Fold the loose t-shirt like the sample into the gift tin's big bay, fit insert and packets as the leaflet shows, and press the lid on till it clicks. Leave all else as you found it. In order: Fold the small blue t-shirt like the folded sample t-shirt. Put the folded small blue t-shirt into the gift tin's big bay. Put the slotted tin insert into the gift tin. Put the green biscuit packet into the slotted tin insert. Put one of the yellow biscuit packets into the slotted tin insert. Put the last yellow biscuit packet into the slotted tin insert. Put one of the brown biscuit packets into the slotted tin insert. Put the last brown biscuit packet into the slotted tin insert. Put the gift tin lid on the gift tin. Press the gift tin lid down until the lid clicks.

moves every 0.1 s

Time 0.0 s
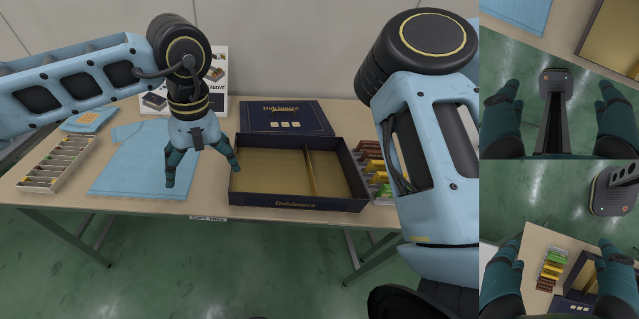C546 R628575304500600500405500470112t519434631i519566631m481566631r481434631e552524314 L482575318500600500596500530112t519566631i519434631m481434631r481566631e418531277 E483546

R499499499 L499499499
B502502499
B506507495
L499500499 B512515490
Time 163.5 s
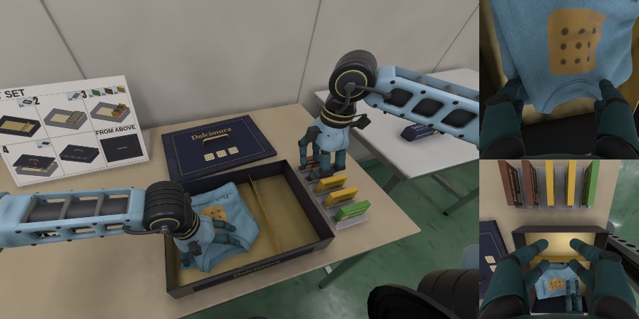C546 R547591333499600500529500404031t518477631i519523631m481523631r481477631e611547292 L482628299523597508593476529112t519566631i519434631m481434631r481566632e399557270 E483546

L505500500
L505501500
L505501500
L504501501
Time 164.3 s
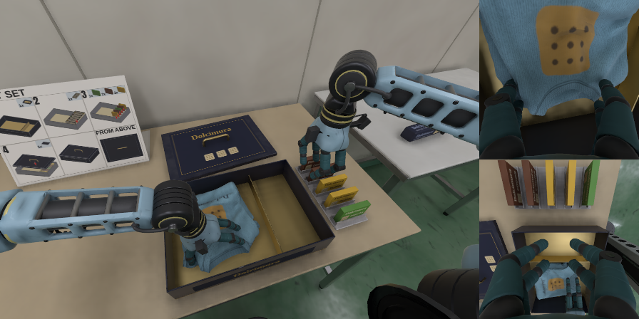C546 R547591333499600500529500404031t518477631i519523631m481523631r481477631e611547292 L485628300523597508593476529112t519566631i519433631m481434631r481566632e402557272 E483546

L500500499
hold
Lr500500499
L499499499
L499494499
L498487498
L498480498
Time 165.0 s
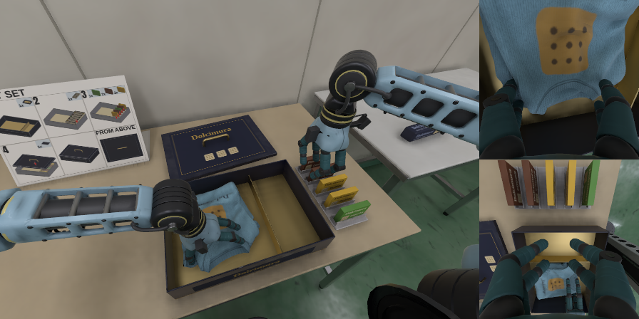C546 R547591333499600500529500404031t518477631i519523631m481523631r481477631e611547291 L485627300523597508593476529112t519566631i519434631m481434631r481566631e402557271 E483546

L497477498
L497477498499500501500
L498479500
L498483507498500504500
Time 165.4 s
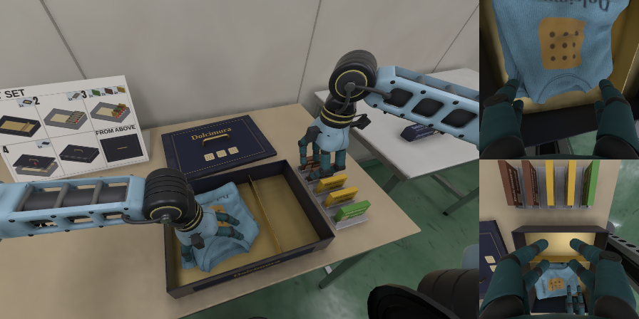C546 R547591333499600500529500404031t518477631i519523631m481523631r481477631e611547292 L484620299523597508593476529112t519566631i519434631m481434631r481566631e401553271 E483546

L498486515498500505500
L497488526498500507500
L496489535498500508500
L495491542498500508500
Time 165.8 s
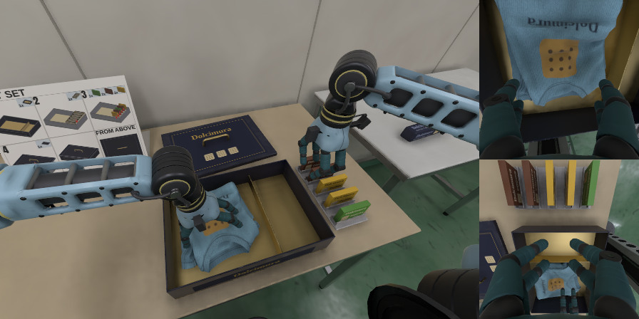C546 R547591333499600500529500404031t518477631i519523631m481523631r481477631e611547292 L483616305517598505594482529112t519566631i519434631m481434631r481566631e405551274 E483546

L494493545497500508500
L494497544498500508500
L493500542498500507500
L493504538499500507500
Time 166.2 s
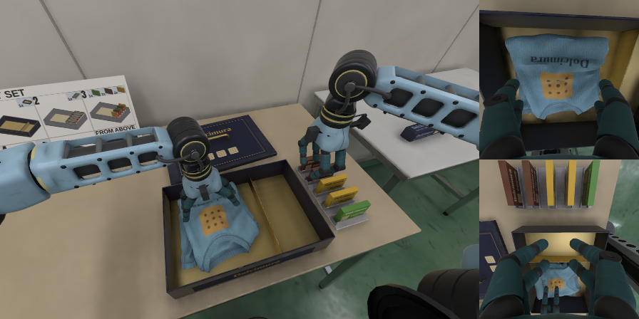C546 R547591333499600500529500404031t518477631i519523631m481523631r481477631e611547291 L481614322506600501595494530112t519566631i519434631m481434631r481566631e414550279 E483546

L492507533499500506500
L494512523500500505500
L496516513
L498521506
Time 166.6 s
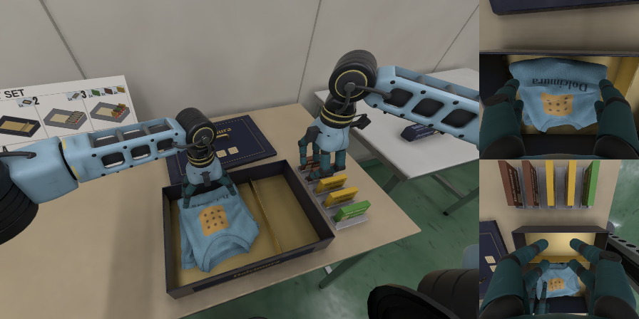C546 R547591333499600500529500404031t518477631i519523631m481523631r481477631e611547291 L479617331501600499596500530112t519566631i519434631m481434631r481566631e421551282 E483546

L498523502
L498523501
L499521500
L500514499
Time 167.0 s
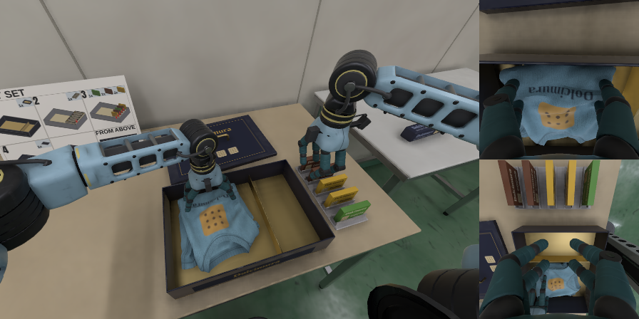C546 R547590333499600500529500404031t518477631i519523631m481523631r481477631e611547291 L479625332500600499596500530112t519566631i519434631m481434631r481566631e423555282 E483546

hold
hold
hold
hold
L499501499
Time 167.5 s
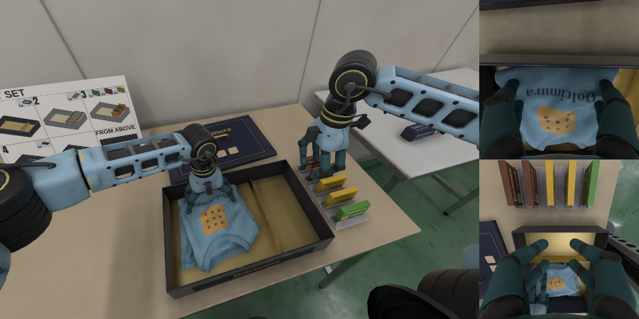C546 R547590333499600500529500404031t518477631i519523631m481523631r481477631e611547291 L479627332500600500596500530112t519566631i519434631m481434631r481566631e423556282 E483546

L499503499
L499505500
L499505500
L499506500
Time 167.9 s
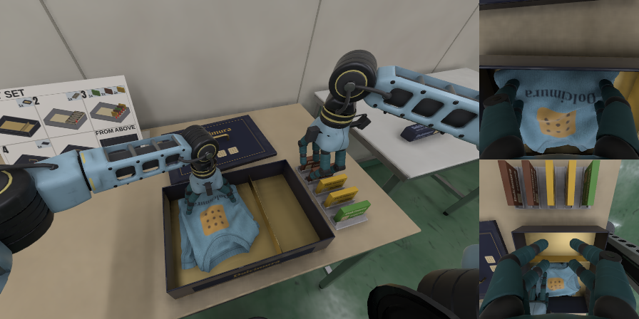C546 R547591333499600500529500404031t518477631i519523631m481523631r481477631e611547291 L479628332500600500596500530112t519566631i519434631m481434631r481566631e423557282 E483546

L499506499
L499506499
L499506499
L499506500
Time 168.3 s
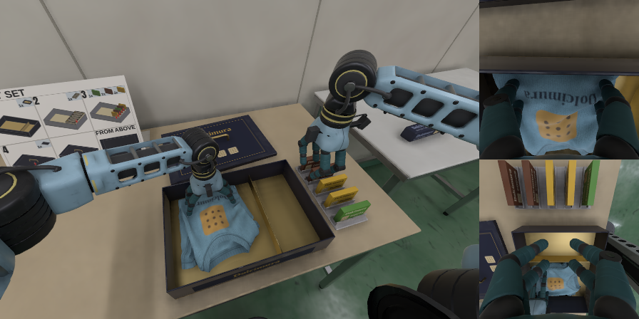C546 R547590333499600500529500404031t518477631i519523631m481523631r481477631e611547291 L479630333500600500596500530112t519567631i519434631m481434631r481566631e423558282 E483546

Lt499499499
L499500499
Lr500500501
L499499499
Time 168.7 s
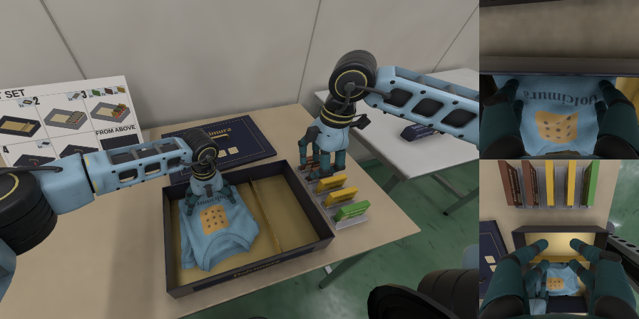C546 R547591333499600500529500404031t518477631i519523631m481523631r481477631e611547292 L479631333500600500596500530112t518566630i519433631m481434631r481566631e423558282 E483546

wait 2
Lt501500501
Li500501501
L500495499
L500486499
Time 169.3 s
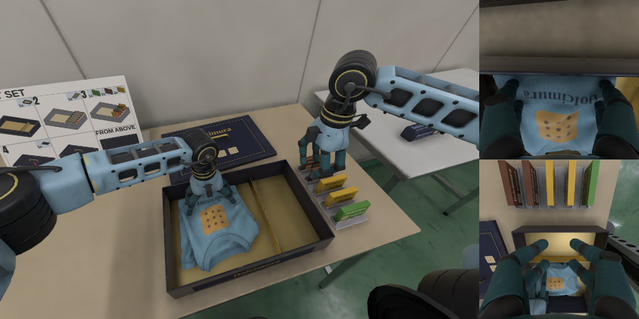C546 R547590333499600500529500404031t518477631i519523631m481523631r481477631e611547292 L479630333500600500596500530112t519566631i519434631m481434631r481566632e423558282 E483546

L499475499m500500499
L499467499r500500499
L499462499m500500499
L499461498m500500501
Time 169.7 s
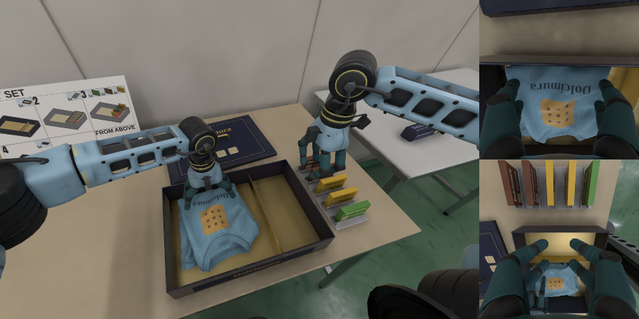C546 R547591333499600500529500404031t518477631i519523631m481523631r481477631e611547291 L479621333500600500596500530112t519566631i519434632m481434631r481566631e422553282 E483546

L497461495500496500500m500500501
L492463490500490500500i500500499
L484465482500484500500
L474467473499480500500
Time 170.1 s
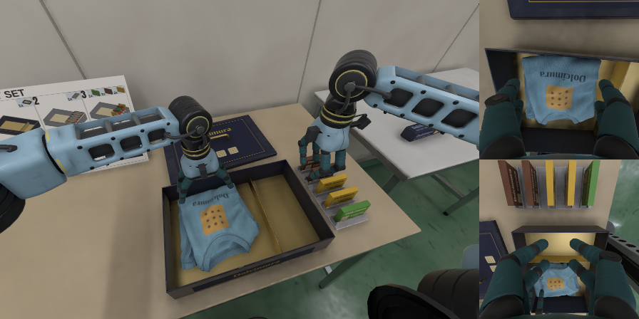C546 R547591333499600500529500404031t518477631i519523631m481523631r481477631e611547291 L477610331500600500594499535112t519566631i519435631m481434631r481566631e418547280 E483546

L465470464499479501500
L459473459499478501500
L457478460499478501500
L458484465499478500500
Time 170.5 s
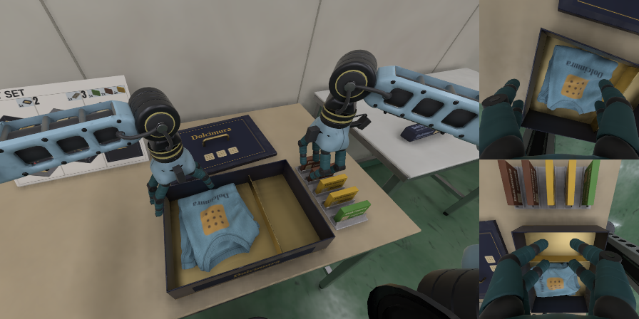C546 R547590333499600500529500404031t518477631i519523631m481523631r481477631e611547291 L466600320500600501582500557112t519566631i519434631m481434631r481566631e403542272 E483546

L460490470499478500500
L462493474499478500500
L464494477498478500500
L466495479498479500500
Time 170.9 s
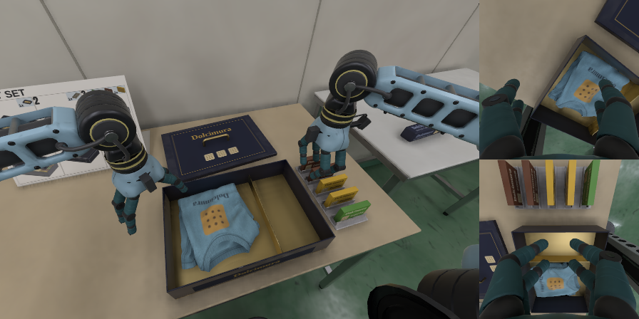C546 R547591333499600500529500404031t518477631i519523631m481523631r481477631e611547291 L452596310500600501563499577112t519566631i519434631m481434631r481566631e392541261 E483546

L468497481499480500500
L469498483499482501500e482498474
L472498485499483501500
L475498488499485501500
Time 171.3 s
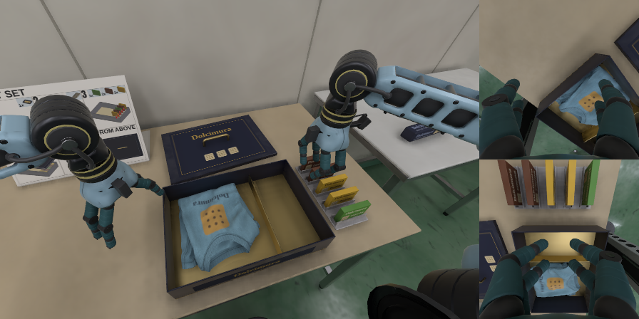C546 R547590333499600500529500404031t518477631i519523631m481523631r481477631e611547292 L442595304500600500545500589112t519566631i519434631m481434631r481566631e385540252 E483546

L478499490499487500500
L481499492500489500500
L486500494500492500500
hold
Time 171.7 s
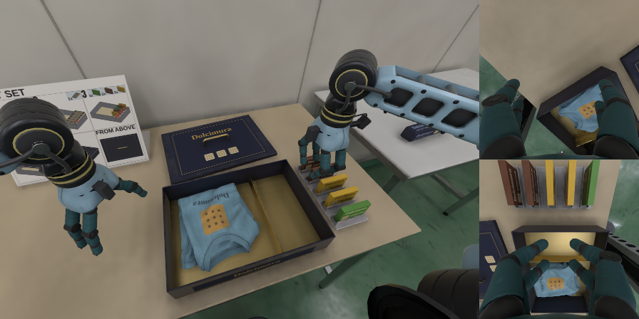C546 R547590333499600500529500404031t518477631i519523631m481523631r481477631e611547292 L435595302500600500532500595112t519566631i519434631m481434631r481566631e382541246 E483546

hold
hold
L501499499
R496500496500500502500 L507499501500503500500
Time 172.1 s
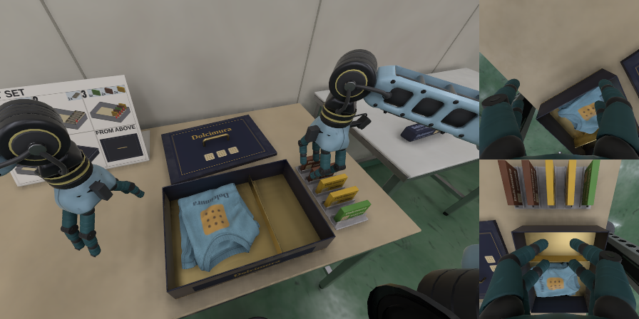C546 R547590333499600500529500404031t518477631i519523631m481523631r481477631e611547292 L435595301500600500531500595112t519566631i519434631m481434631r481566631e382541246 E483546

R492500493499500503500 L513499503501505499500
R488501490498500505500 L520500505501508498500
R485502488498500507500t500501500 L525501506502510497500
R483504486497500509500 L530502507502511497500
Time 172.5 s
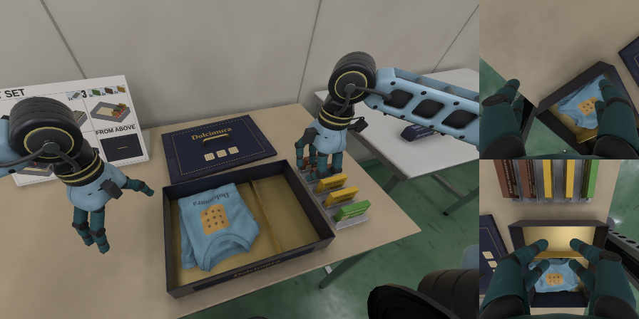C546 R544591331494600498529500404031t518477631i519523631m481523631r481477631e611547291 L440595303501600501538499593112t519566631i519434631m481434631r481566631e384541250 E483546

R481505485497500510500 L533503507503513497500
R479507484497500510500 L535504507503514496500
R477509484497500511500i500499500m500499500r500501500 L536505506503516496500
R476511484496500512500 L536506506503517495500e515501520
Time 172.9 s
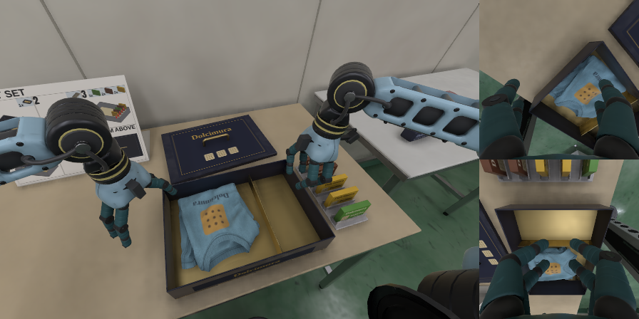C546 R538593326485599496529500404030t518477631i519523631m481523631r481477631e612548291 L450596305505600503550495587112t519566631i519434631m481434631r481566631e388541257 E483546

R475513483496500513500 L536507505503517495500
R474515483496500514500 L535508504503518495500
R474516484496500514500 L533510502504518495500
R473517485496500513500 L530510501504519495500
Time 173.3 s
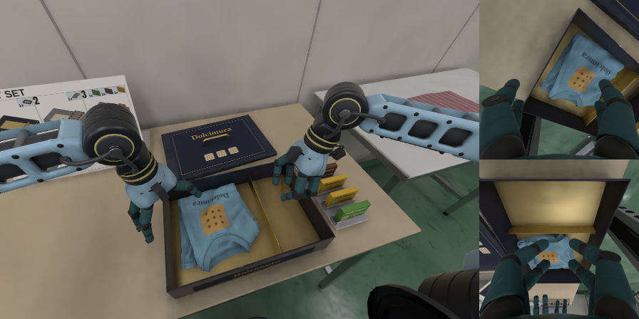C546 R529597321471595491530500404029t518477631i519522631m481522631r481478631e613550290 L462598307510599504566490574112t519566631i519434631m481434631r481566631e394542263 E483546

R473518486496500511500 L527512499504519495500
R471521486 L525513496504519495500
R470524486499501504500 L523515492505519496500
R471527487 L522517487505519497500
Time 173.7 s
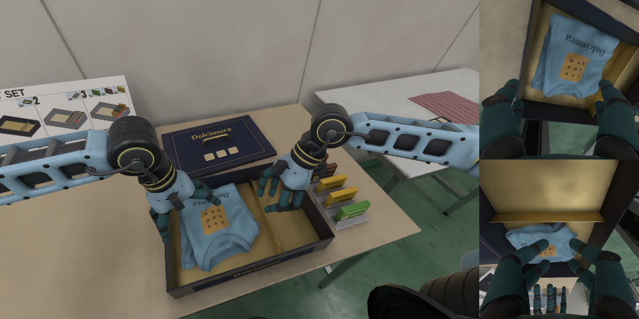C546 R518605316460591487530500404029t518477631i519522631m481522631r481478631e610552293 L473603307517598505582483555112t519566631i519434631m481434631r481566631e396546267 E483546

R474528488e484503520 L521520484505518497500
R481529491 L518522484505518497500
R488529494 L514524486505516497500
R494529496 L508527490504513498500
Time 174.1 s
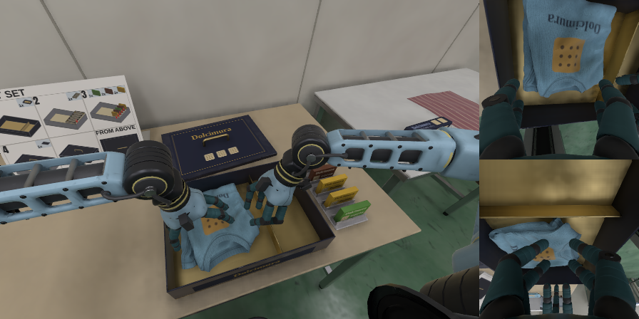C546 R511615314460591488529500404029t518478631i519522631m481522631r481478631e606553298 L479611303521598507591478536112t519566631i519434631m481434631r481566631e398550268 E483546

R497528497 L504529493502509498500
R498526498 L501530496501505499500
R499525499 L500531498
R499521499 L499529498
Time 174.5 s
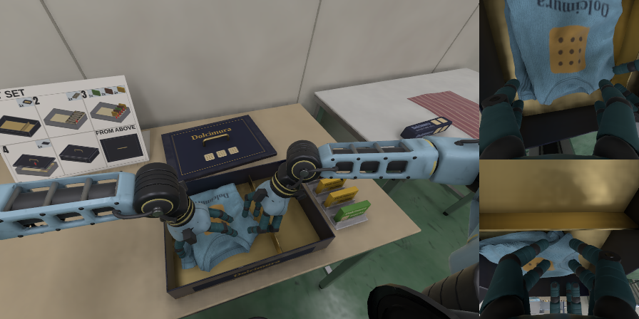C546 R511624313460591488529500404029t518478631i519522631m481522631r481478631e604556300 L480621301523597507593476528112t519566631i519434631m481434631r481566631e398555269 E483546

R499518499 L499526498
R500511499 L499517498
hold
hold
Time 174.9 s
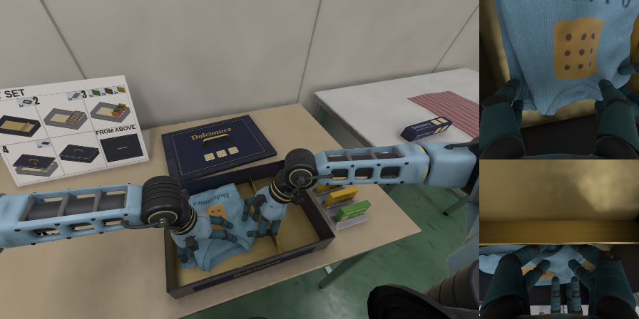C546 R510629313460591488529500404029t518478631i519522631m481522631r481478631e604557300 L480628301523597507593476528112t519566631i519434631m481434631r481566631e398558269 E483546

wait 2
L500500499
R499500499 L500501499
hold
R500501498 L499502499
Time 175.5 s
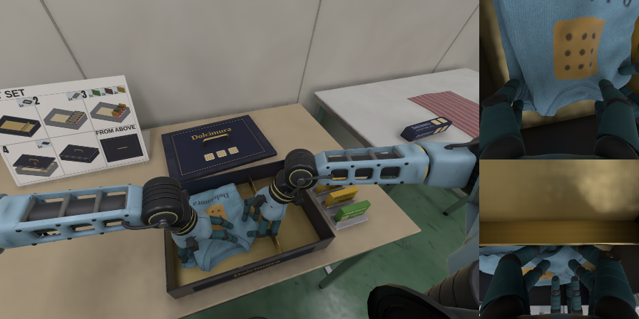C546 R510629313460591488529500404029t518478631i519522631m481522631r481478631e604558301 L480628301523597507593476528112t519566631i519434631m481434631r481566631e399559269 E483546

hold
L499502499
R499500499 L500502499
L500502499
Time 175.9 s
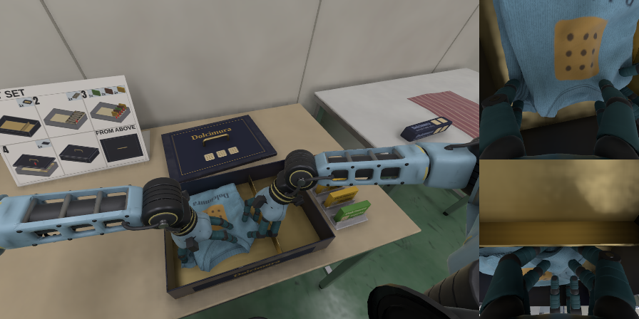C546 R511629313460591488529500404029t518477631i519522631m481522631r481478631e604558301 L480629301523597507593476528112t519566631i519434631m481434631r481566631e398559269 E483546

R499501499
hold
L500501499
Lm500500499
Li500499501
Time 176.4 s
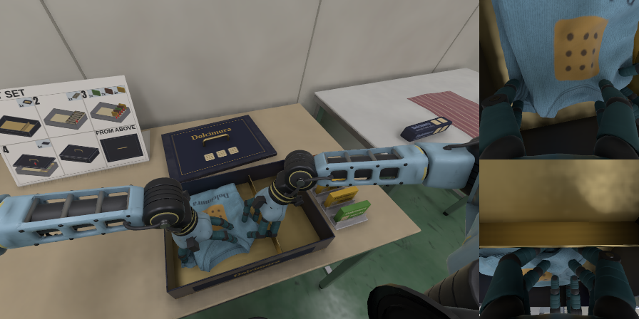C546 R510629313460591488529500404029t518478631i519522631m481522631r481478631e603558301 L480629301522597507593477528112t519566631i519434631m481434631r481566631e399559269 E483546

hold
hold
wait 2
R500500500 Lm500500501
R500501499 Li500500499
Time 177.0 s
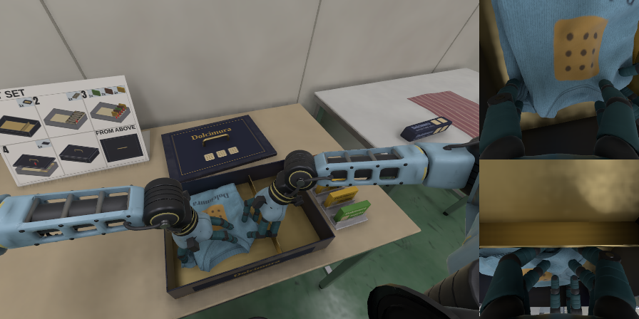C546 R510629313460591488529500404029t518478631i519522631m481522631r481478631e603558301 L480629301522597507593477528112t519566631i519434632m481434630r481566631e399559269 E483546

R500502499
R499503499
Lm500501500
hold
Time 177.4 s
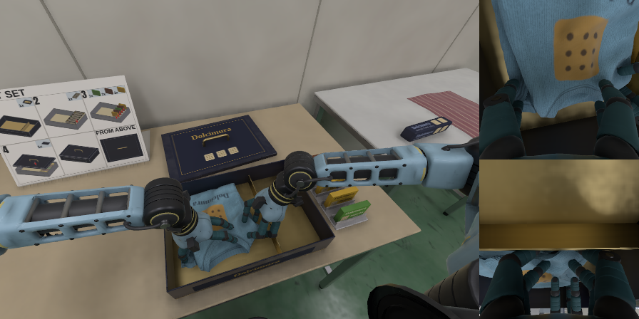C546 R510630313460591488529500404029t518478631i519522631m481522631r481478631e603558301 L480629301522597507593477528112t519566631i519434631m481434631r481566631e399559269 E483546

R500500499
hold
Rt501501500
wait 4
R499500499t499500500 L499501499
R499501499
R498501498 L501501500
R496500498 L503501500
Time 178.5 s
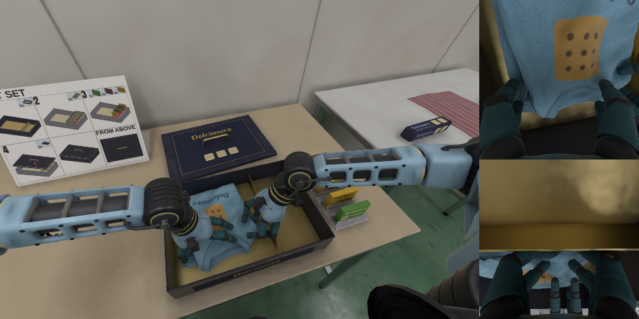C546 R510631313460591488529500404028t518478631i519522631m481522631r481478631e603558301 L480629301522597507593477528112t519566631i519434631m481434631r481566631e399559269 E483546

R495500497t500499500 L505501501
R494500497 L506500501
R494501497 L507500501i500501501m500503502
R494500497 L507501501i500502501
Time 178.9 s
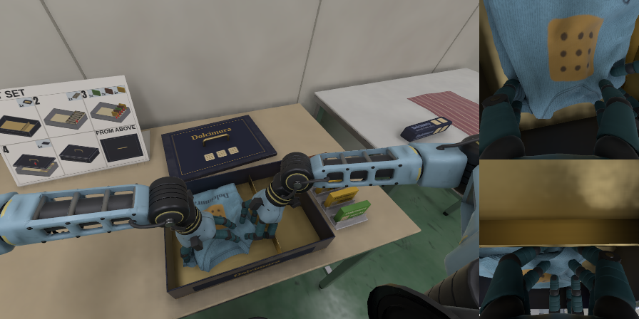C546 R509631312460591488529500404028t518478631i519522631m481522631r481478631e602558302 L482629302522597507593477528112t519566631i519432630m481432630r481566631e400559270 E483546

R494500497 L507501501
R493501497 L506501501m500504502
R493501498 L506501501i500503501m500506502
R493501498 L507501501
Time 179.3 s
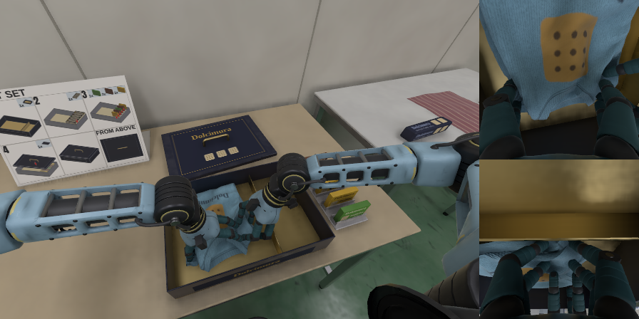C546 R507631312460591488529500404028t518478631i519522631m481522631r481478631e600559303 L484629302522597507593477528112t519566631i519433631m481431630r481566631e402559272 E483546

R494500498t501500500 L507500501i500503501m500507502
R493500497 L507501501r500501500
L505501501m500505502
Li500502501r500507498
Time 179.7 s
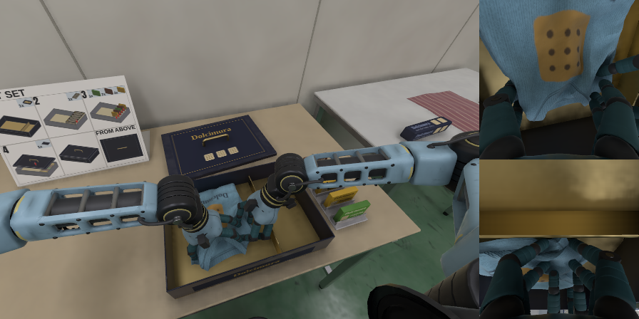C546 R506631312460591488529501404028t519478631i519522631m481523631r481478631e599559304 L486629303523597507593476528112t519566631i519434631m481436632r481558634e403560272 E483546

Lr500511497
R495500498499500501500t499499501 Lr500513496
Rm500499499 Lm500502501r500515495
Li500501500m500501500r500517494
Lr500518493
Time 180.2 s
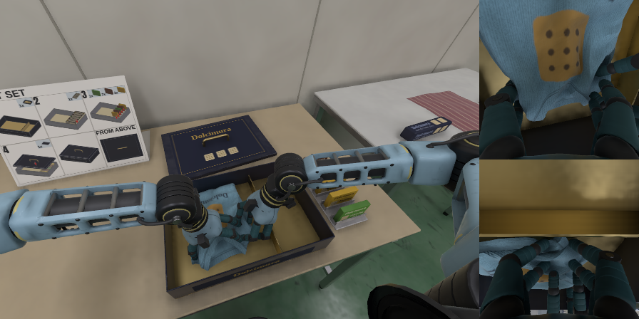C546 R506631312461591488530501405027t519479631i519522631m481523631r481478631e599559305 L486629303524597507593475528112t519566631i519435631m481436632r481558634e403560272 E483546

R496498498 L502499500r500519492
R496493498m500498500 L502490500i500499500m500499500r500520491
R496486498 L502479500r500522490
R498479498m500499500 L501470499r500523490
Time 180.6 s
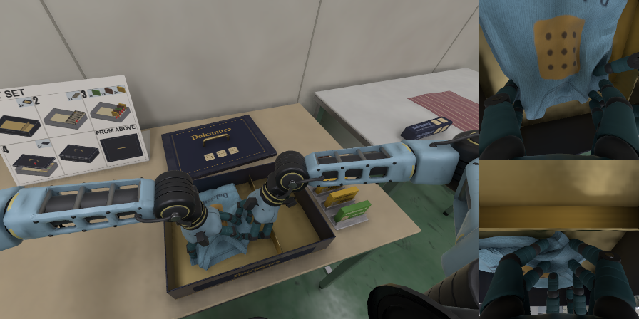C546 R506628311460591488530500405029t518478632i519522631m481521631r481478631e600558304 L486625303523597507593476528112t519566631i519434631m481435632r481558634e403559272 E483546

R501475498 L499466498500498501500m500498500r500525489
R503472499 L497465498499495502500m500499499r500525488
R505472501500501499500 L494466498498490504500r500525487
R507470502501501496500t500501500m500501501 L490468498496486506500r500519488
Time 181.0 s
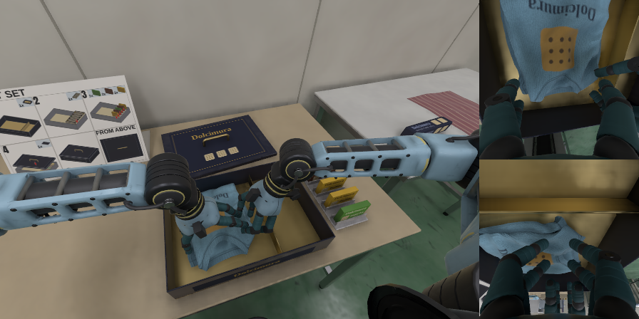C546 R506620312459591487530500405029t518477632i519522631m481521630r481478631e602556302 L485615302521598507592478532112t519566631i519434631m481434631r481577627e402553272 E483546

R512468504502501493500 L484470498495484508500r500500499
R517466506503500491500 L478472498495482509500r500487507
R522466507503500490500 L474474498495481510500r500484509
R526467509503500490500 L471476497494480510500r500487507
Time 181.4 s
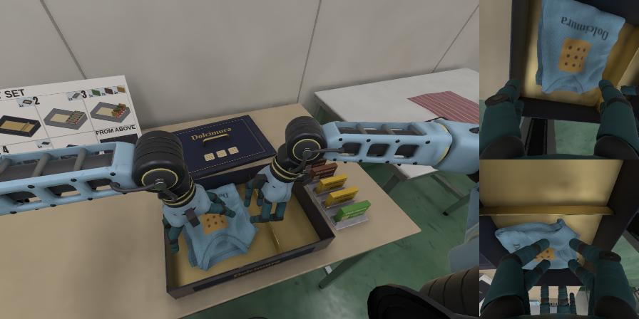C546 R512610314467594490529500404028t518478632i519522631m481522631r481478631e604552301 L478606302510599505585489551112t519566631i519434631m481434631r481574628e401547271 E483546

R530469511502500490500 L469480497494479510500
R531473512502500490500 L468484497495478508500
R532476513502500490500t500499500m500501500 L467487497497478505500
R532479512503500490500 L466489497498477503500r500499500
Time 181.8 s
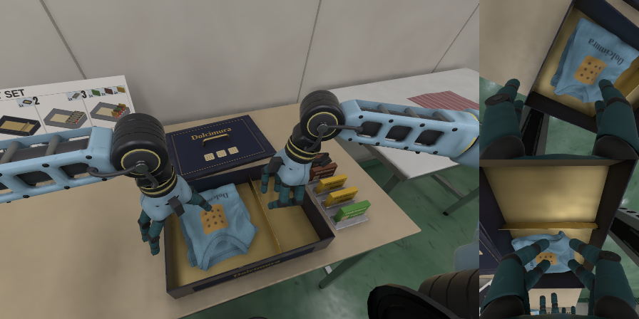C546 R523600318478597493529500404028t518478632i519522631m481522631r481478631e607549297 L466600301500600501569499573112t519566631i519434631m481434631r481567631e398543268 E483546

R533480513503500491500 L465490497499477501500
R533482514502500492500 L464492496499477501500e479494477
R533484515502500492500 L464493496500478501500
R533486515502500492500 L464494496500479501500
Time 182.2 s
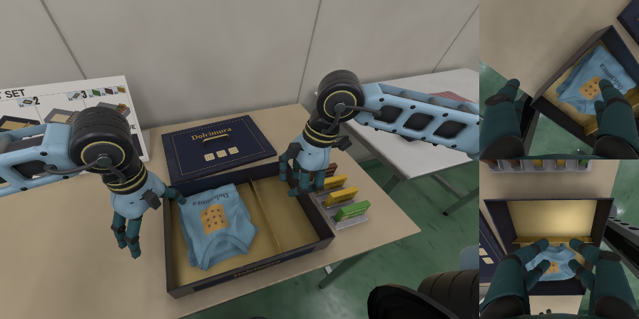C546 R533594323486599496529500404029t518477632i519522631m481522631r481478631e610548293 L456597301500600500550500587112t519566631i519434631m481434631r481566631e391541260 E483546

R532488515502500493500 L465495496500480501500
R531490514502500493500 L466496497500481500500
R529493514502500494500 L469497497500482500500
R527494513502500494500 L471498497500484500500
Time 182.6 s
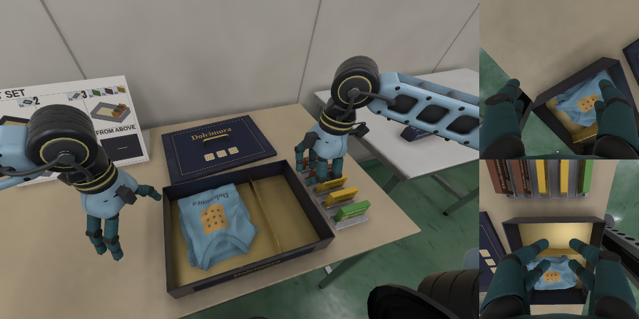C546 R545591328494600498529500404029t518477632i519522631m481522631r481478631e612548290 L444596300500600500527500596112t519566631i519434631m481434631r481566631e385542252 E483546

R524496512501500495500i500501500r500499500 L474498497499486501500
R520497509501500496500 L478499497499489501500
R515498507501500497500 L483499497500492501500
R509499504 L490500498500495500500
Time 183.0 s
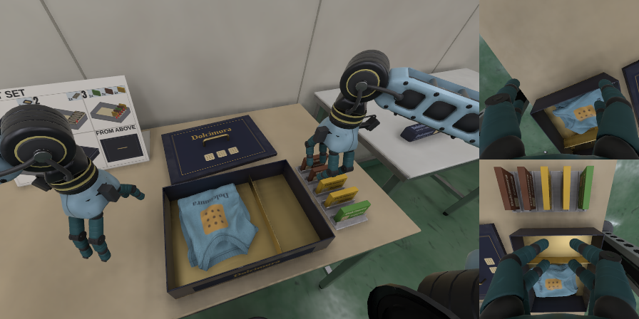C546 R551590332498600499528500404030t518477632i519523631m481522631r481477631e614548288 L437596299499600499514501599112t519566631i519434631m481434631r481566631e382542247 E483546

hold
hold
hold
hold
B500505500
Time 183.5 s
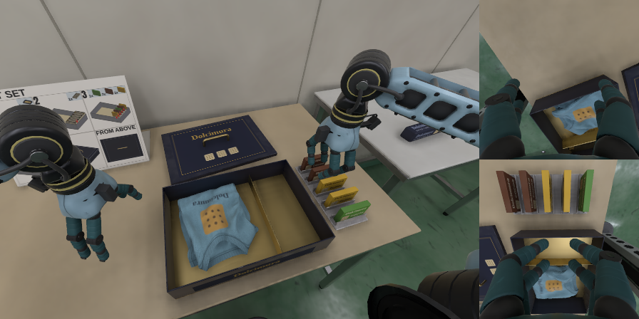C546 R552590332498600499529500404030t518477632i519523631m481522631r481477631e614548288 L436596299500600499513501599112t519566631i519434631m481434631r481566631e381543246 E483546

R500499498 B500514500
B500525500
B500536500
B500546500
